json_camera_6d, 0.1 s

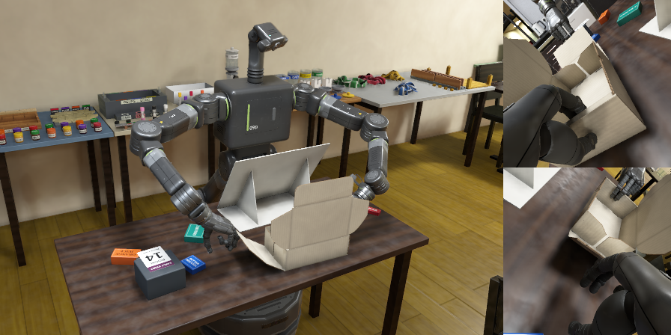R -100 251 1431, -3 92 40, 92 -13 36, 46, tips 15 16 124, 24 77 125, 6 78 125, -10 40 66, -21 39 60. L 294 217 1609, -27 94 23, 84 11 53, 5, tips 15 -44 122, 23 -64 125, 6 -65 124, -10 -44 57, -22 -41 51. Base. Camera 885, 3 -92 -40
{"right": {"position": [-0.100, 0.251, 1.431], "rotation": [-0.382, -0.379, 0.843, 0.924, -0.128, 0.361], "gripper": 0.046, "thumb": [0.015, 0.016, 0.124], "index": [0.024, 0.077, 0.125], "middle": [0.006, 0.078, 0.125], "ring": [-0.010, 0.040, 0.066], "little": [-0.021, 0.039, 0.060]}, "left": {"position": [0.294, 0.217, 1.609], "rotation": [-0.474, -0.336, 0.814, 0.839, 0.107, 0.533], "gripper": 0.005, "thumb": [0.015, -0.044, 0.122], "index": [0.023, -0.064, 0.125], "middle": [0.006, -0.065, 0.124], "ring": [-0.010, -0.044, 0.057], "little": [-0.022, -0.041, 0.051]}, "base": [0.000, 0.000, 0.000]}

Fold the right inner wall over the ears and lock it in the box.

{"right": {"position": [-0.077, 0.255, 1.444], "rotation": [-0.382, -0.376, 0.844, 0.923, -0.196, 0.331], "gripper": 0.047, "thumb": [0.015, 0.016, 0.124], "index": [0.024, 0.077, 0.125], "middle": [0.006, 0.078, 0.125], "ring": [-0.010, 0.040, 0.066], "little": [-0.021, 0.040, 0.059]}, "left": {"position": [0.295, 0.230, 1.618], "rotation": [-0.475, -0.367, 0.800, 0.839, 0.088, 0.538], "gripper": 0.000, "thumb": [0.017, -0.055, 0.118], "index": [0.023, -0.059, 0.123], "middle": [0.006, -0.060, 0.123], "ring": [-0.010, -0.044, 0.056], "little": [-0.021, -0.041, 0.051]}, "base": [0.000, 0.000, 0.000]}
